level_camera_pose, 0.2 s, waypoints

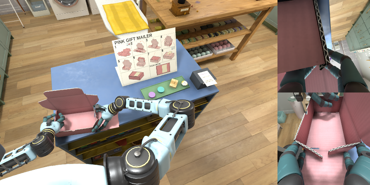R -229 799 348, -74 65 -15, -20 -1 98, 112, tips 18 -67 131, 19 82 121, -19 63 133, -19 -60 133. L -442 764 341, -25 54 80, -97 -21 -16, 5, tips 18 6 130, 19 -15 133, -19 -24 131, -19 4 128. Base. Camera 1627, 2 83 56, 100 -2 0
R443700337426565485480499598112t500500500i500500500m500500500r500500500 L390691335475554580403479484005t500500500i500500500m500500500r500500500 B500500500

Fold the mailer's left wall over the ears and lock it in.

R443701337426566485480500598112t500509503i500487507m500490503r500506501 L389691335475554580404479484000t501487493i500511497r500495497
